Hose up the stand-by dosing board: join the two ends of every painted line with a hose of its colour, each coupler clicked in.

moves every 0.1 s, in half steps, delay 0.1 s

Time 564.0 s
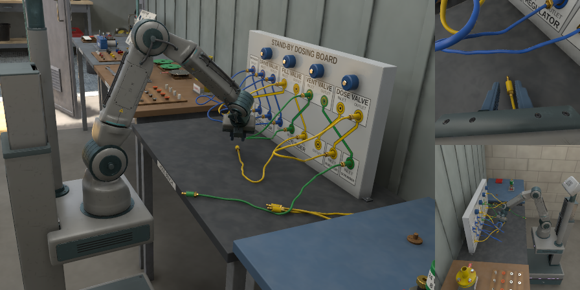C522 R526639613503576565600501494028e453543555

hold
hold
R502520498498502498500
R502540498494504499500
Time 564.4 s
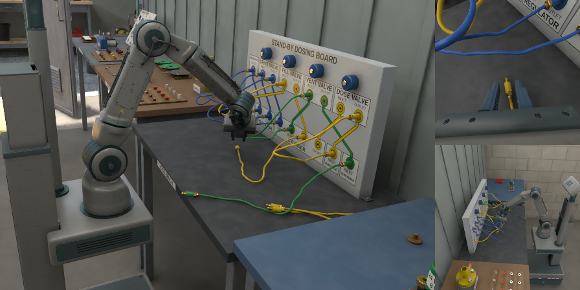C522 R526639613504576565600501494028e455543556

R502550498
R500542498
R500526498
R500514500
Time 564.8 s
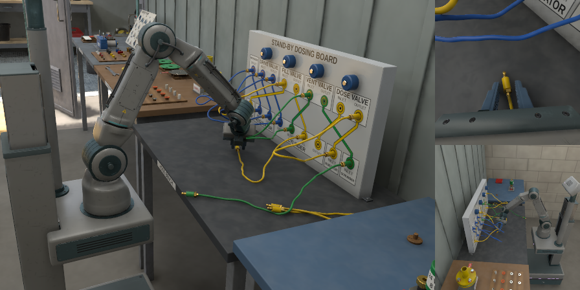C522 R526648612505577563600500492028e459545558

hold
hold
hold
R500500500500500500472
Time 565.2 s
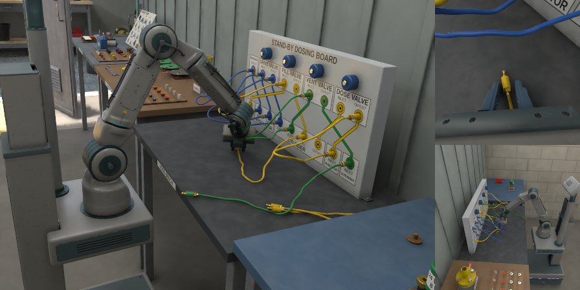C522 R526648613505577563600500492028e459546558

hold
hold
hold
R500480500
R500444500500502500500
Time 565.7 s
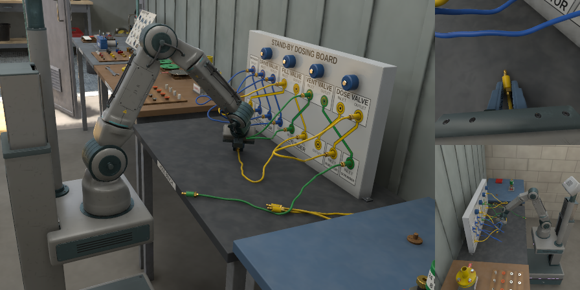C522 R526648613505577563600500492015e459546558

R501412496500506500500
R501398492500514500500
R504404487500524500500
R505416483500532500500
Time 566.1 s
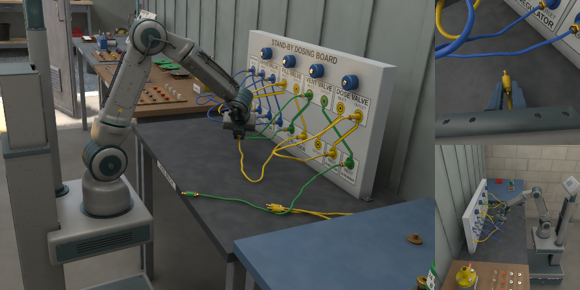C522 R526634612508577563599500487015e450541554

R511430482500538500500
R517438483500538500500
R524440485500538500500
R530444486500538500500
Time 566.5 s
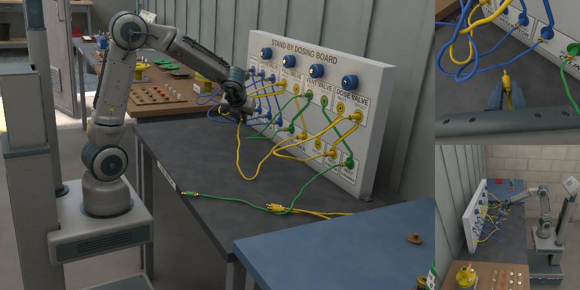C522 R528619608523577559593500464015e439538548

R533446490500538498500
R537446491500540498500
R539448493500540500500
R541448492500540500500
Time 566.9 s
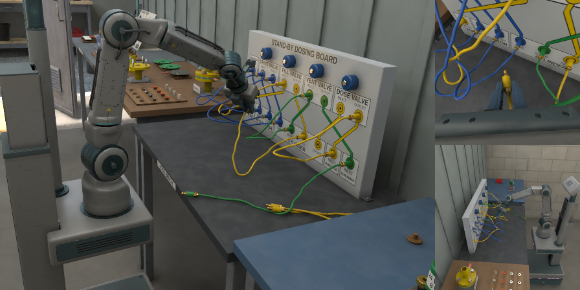C522 R534608606538577551581500441015e434536546

R543448492500538500500
R543448492500538500500
R548450495500538500500
R559452499500538498500
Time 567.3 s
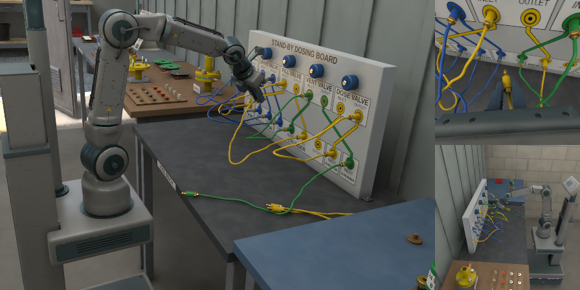C522 R543597604550577540562500422015e434537547

R569462510500532500500
R579478520502524500500
R565492522
R535500514500504498500
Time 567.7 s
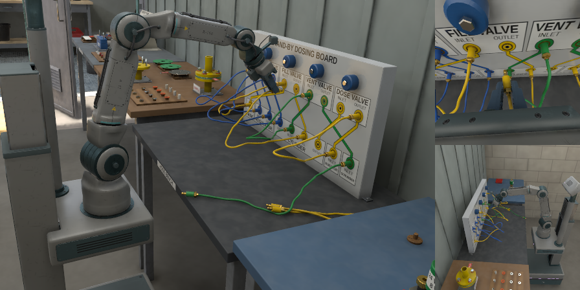C522 R558589607558577527542500409015e445540557

hold
hold
hold
hold
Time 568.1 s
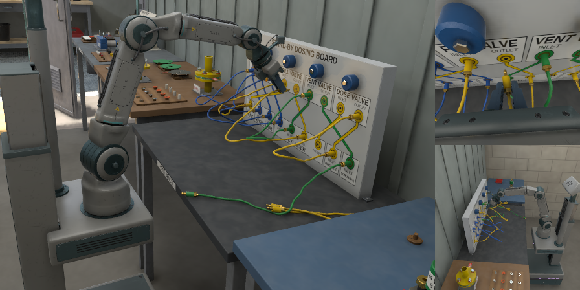C522 R560589608558577527542500409015e445540557

hold
R516498507502510500500e506508523
R531496513502518498500e517514537
R536498518500516498500
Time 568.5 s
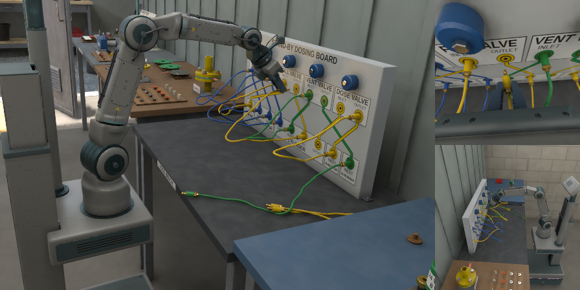C522 R561589607559576526540500408015e446541558

R531498513500508498500
R528498511501502496500
R529500513503500493500
R533500514503500493500
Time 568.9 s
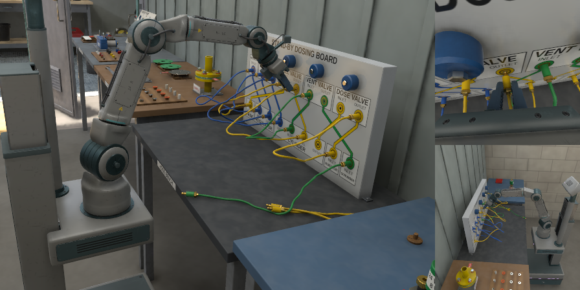C522 R568589611562576522533500406015e450544564

R537500515502500491500
R535500514502500491500
R527500511
R509500502504500497500
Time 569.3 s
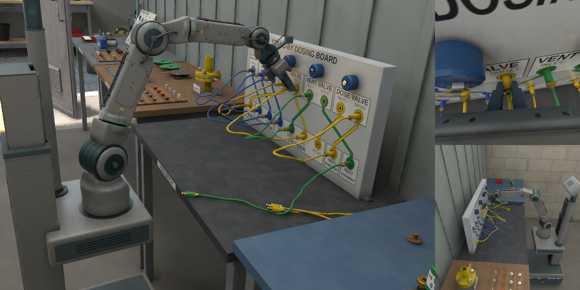C522 R570589612562575522533499406014e453545566

R493500495502500502500
R493500495500502502500
R497500496
hold
